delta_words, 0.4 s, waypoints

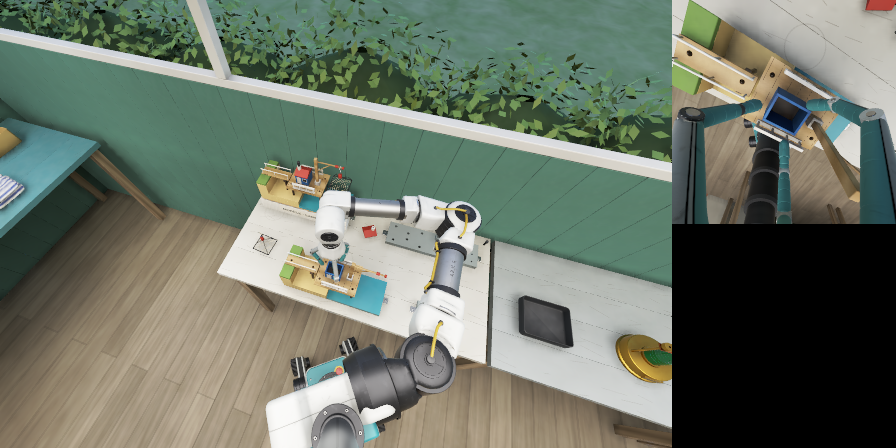R -13 902 354, 2 100 -1, 95 -2 -32, 68, tips 0 -40 199, 35 21 199, -35 21 199. Base. Camera 1100, 0 86 51, 100 0 0

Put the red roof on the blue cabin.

R right 5 up 26 away 18 ccw 5 close 22t500513500i490494500m510494500 B500500500
